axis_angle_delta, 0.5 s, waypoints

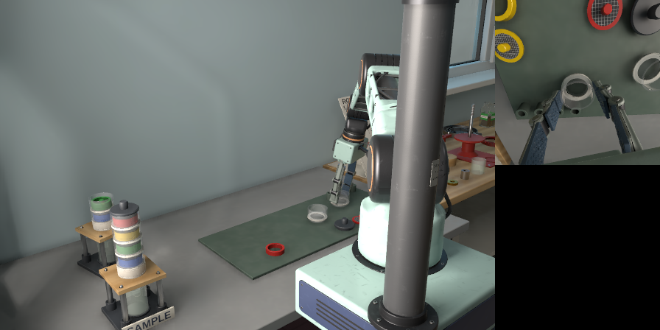R 573 -445 827, 18 5 -98, -25 97 0, 58. Base. Camera -412 620 1436, 76 -55 -34, -60 -80 -3

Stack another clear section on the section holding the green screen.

position: 0.1 0.7 2.6; gripper: 5.4
base: 0.0 0.0 0.0
